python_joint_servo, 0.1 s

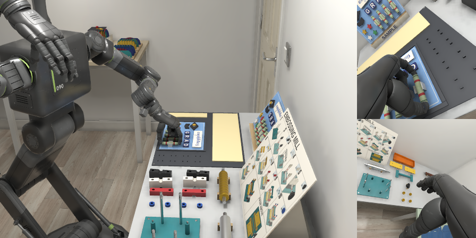R joints 114 58 -52 82 -102 115 -161, 426 -408 526, -1 0 -100, 100 0 -1, 96, tips 15 -12 123, 21 106 124, 4 106 125, -13 107 122, -28 104 102. L joints 31 46 -56 127 13 -96 82, 386 204 18, 0 0 -100, -93 -37 0, 40, tips 14 -9 124, 15 -84 125, 6 -45 63, -10 -43 56, -22 -42 51. Torso joints 326. Base. Camera 1080 -1048 818, -42 80 -44, 89 45 -2
right.servo_j([1.991, 1.016, -0.901, 1.435, -1.774, 2.009, -2.812])
right.gripper.move(0.096)
right.move_thumb(0.015, -0.012, 0.123)
right.move_index(0.021, 0.106, 0.124)
right.move_middle(0.004, 0.106, 0.125)
right.move_ring(-0.013, 0.107, 0.122)
right.move_little(-0.028, 0.104, 0.102)
left.servo_j([0.536, 0.795, -0.982, 2.216, 0.227, -1.681, 1.426])
left.gripper.move(0.040)
left.move_thumb(0.014, -0.009, 0.124)
left.move_index(0.015, -0.084, 0.125)
left.move_middle(0.006, -0.045, 0.063)
left.move_ring(-0.010, -0.043, 0.056)
left.move_little(-0.022, -0.042, 0.051)
torso.move(0.326)
base.move(0.000, 0.000, 0.000)

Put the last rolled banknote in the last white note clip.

left.servo_j([0.536, 0.796, -0.981, 2.217, 0.229, -1.681, 1.425])
left.gripper.move(0.044)
left.move_thumb(0.014, -0.006, 0.124)
left.move_index(0.015, -0.087, 0.125)
left.move_ring(-0.010, -0.042, 0.056)
left.move_little(-0.021, -0.042, 0.051)
